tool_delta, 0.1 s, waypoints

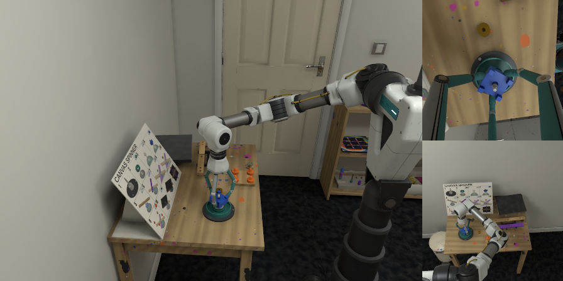R 24 838 991, 0 100 0, 71 0 -70, 50, tips 0 -25 198, 30 17 199, -31 17 199. Base. Camera 900, 0 50 87, 100 0 0

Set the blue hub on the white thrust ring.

R500500505500500499485t500513497i476488493m526489493 B500500500
